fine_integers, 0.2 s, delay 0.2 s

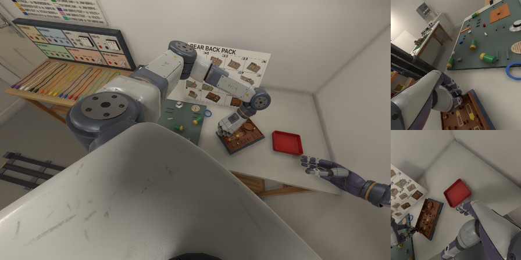R 488 -141 146, -35 84 -41, 80 4 -61, 96, tips 15 -12 123, 21 106 124, 4 106 125, -13 107 122, -28 104 102. L 412 185 65, 0 0 -100, 96 -28 0, 1, tips 15 -38 124, 23 -55 125, 6 -53 125, -10 -43 56, -22 -42 51. Base. Head 47 60. Camera 95 49 632, 33 36 -87, 74 -68 0
48781,-14107,14599,-16276,-11649,-2905,9600,1499,-1206,12306,2108,10568,12423,397,10635,12531,-1252,10672,12161,-2813,10440,10221,41182,18463,6456,-25144,-18827,64,129,1474,-3782,12427,2335,-5485,12540,576,-5337,12524,-990,-4313,5577,-2176,-4172,5097,0,0,0,8264,10553

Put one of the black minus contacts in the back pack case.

48782,-14123,14598,-16278,-11648,-2907,9600,1492,-1200,12307,2112,10562,12425,393,10631,12533,-1256,10666,12164,-2815,10434,10224,41306,18366,6102,-25324,-18722,-488,33,1525,-5274,11911,2207,-4822,12301,535,-4553,12134,-1001,-4341,5558,-2102,-4083,5162,-20,9,4,8259,10552
